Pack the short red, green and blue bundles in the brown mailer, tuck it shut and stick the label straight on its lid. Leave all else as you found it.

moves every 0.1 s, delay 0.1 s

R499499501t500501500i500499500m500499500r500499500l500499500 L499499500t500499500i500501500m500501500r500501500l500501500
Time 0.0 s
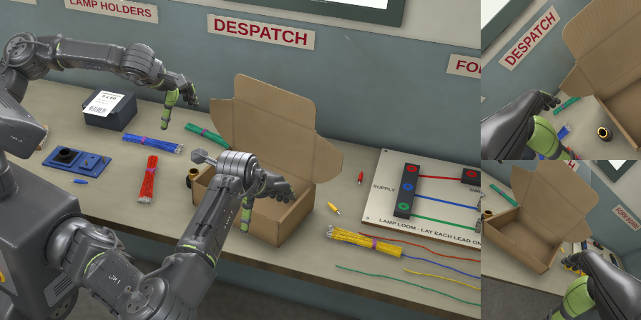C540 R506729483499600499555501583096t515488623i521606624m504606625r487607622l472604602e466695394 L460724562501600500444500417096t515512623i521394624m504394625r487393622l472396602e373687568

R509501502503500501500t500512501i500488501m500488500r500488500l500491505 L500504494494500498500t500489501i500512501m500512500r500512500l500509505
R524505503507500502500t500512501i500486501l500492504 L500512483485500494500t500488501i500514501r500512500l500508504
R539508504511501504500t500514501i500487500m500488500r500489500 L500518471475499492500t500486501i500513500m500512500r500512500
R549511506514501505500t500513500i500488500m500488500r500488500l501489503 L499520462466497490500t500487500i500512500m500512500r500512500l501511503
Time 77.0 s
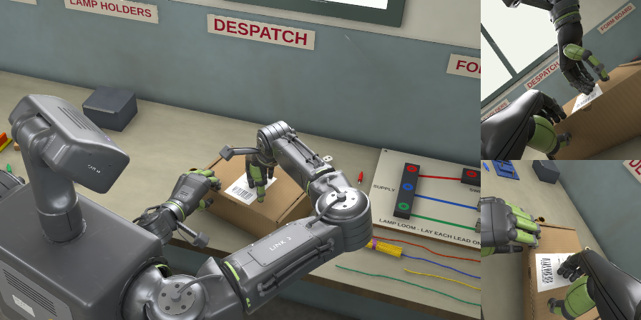C540 R504753521502599486476515596045t515517625i521577626m504578625r488577622l473579609e542689437 L480758527534569564466572440023t515472625i521434626m504433625r488435622l473432609e385776484

R483503493i501499500 Lm500503500
R482502504
R486502512m500500501 Lm500504500
R493502516i500502500e490498514 Li500501499m500504499
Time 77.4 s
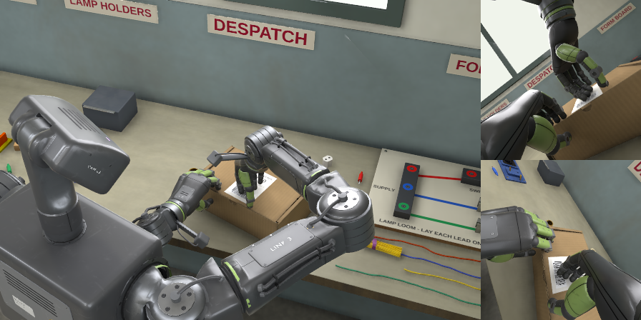C540 R498753520502599485476515596043t515517625i521574625m505576625r488577622l473579609e540689440 L480758527534569564466572440023t515472625i521434626m504433626r488435622l473432609e385776484

R502501517m499502501e491501513
R510501518i500504500m499504501e494505509 Lm500505499
R513501518i500504500e494505509 Li499501500
R514501518m500505501
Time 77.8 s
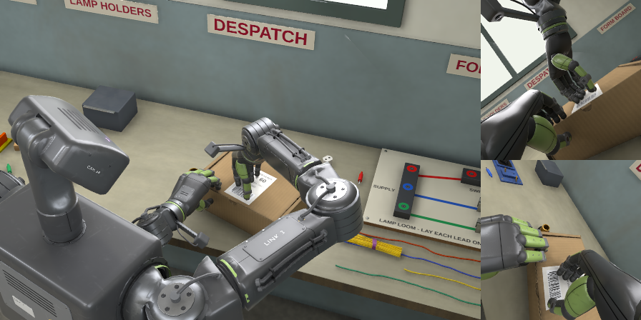C540 R499753528502599485475515596042t515517625i521575625m504574625r488577622l473579609e537690445 L480758527535569564466572440023t515472625i521435625m504433625r488435622l473432609e385776484

R514501518
R514501517m500505501 Lm501505499
R513501516i500502501
R512499514m499505501 L500501500t500505500i500495501m501500499r500495500l500495500
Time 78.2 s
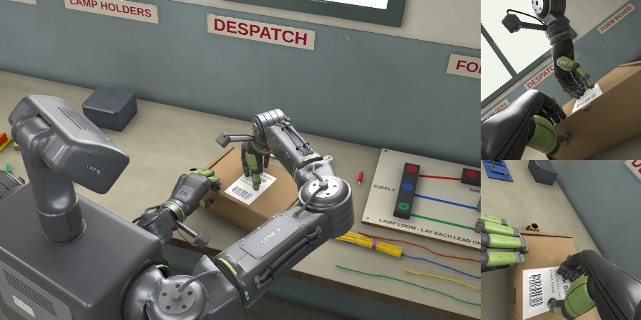C540 R505752535502599485475515596044t515517625i521577625m504575625r488577622l473579609e534693449 L480758527534569564466572440023t515472625i520435625m504433626r488435622l473432609e385776484

R510488506 L499491500i500494501
R509476496 L496478501t500505500i501493500m500498499r500494500l500495500
R517471481i500499500m500499500 L492465504t500507500i501492500m500491500r500492500l500493500
R526474468i500498500m501497500e522485468 L489461509499501500500i500495500m499491501
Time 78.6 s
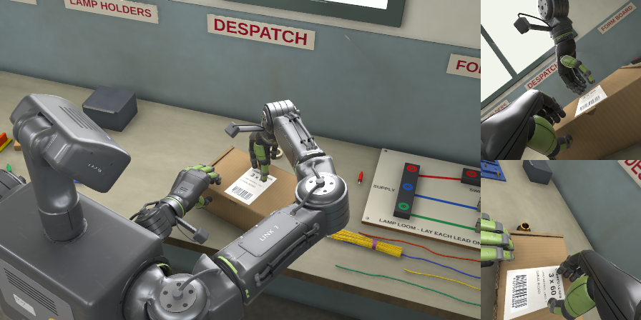C540 R509746537502599484475516596047t515517625i521578626m503580626r488577622l473579609e536690447 L479753528534570563465571439032t515477625i521428626m505432625r488428622l473426609e387775486

R532478462e524488462 L487468522497504501500i500497500
R533480461e522492461 L486477536496505502500
R532481463e519495462 L485482542496505502500m500499500
R530482465e516497463 L486484540496505502500
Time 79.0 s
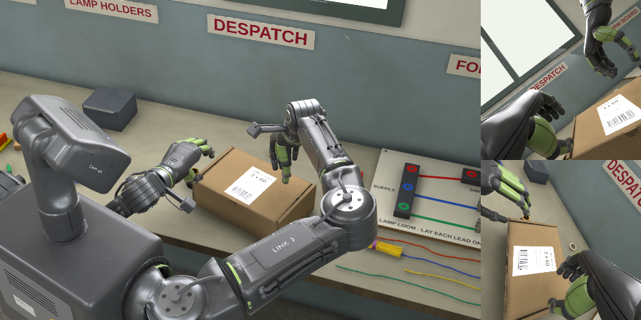C540 R523737521502599485475515596044t515517625i521576626m504577626r488577622l473579609e545686430 L474741539536573558461568438043t515482625i521424626m504424626r488423622l473421609e385769499

R524486471e511498471 L488487530497505501500
R516490479e506498481 L492491519498503501500
R508494489 L495495509
L498498503499500500500
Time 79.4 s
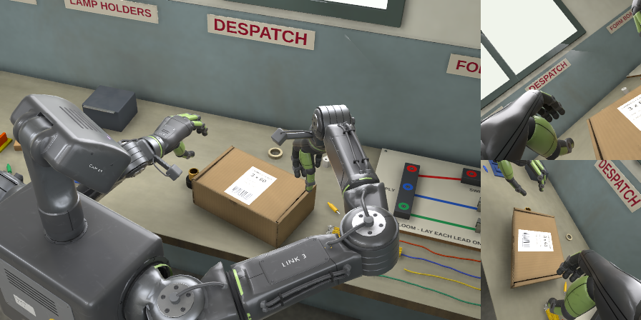C540 R533732510502599485475515596044t515517625i521576626m504577626r488577622l473579609e549685420 L470736551538577552456564438044t515483625i521424626m504424625r488423622l473421609e381764507

hold
hold
hold
hold
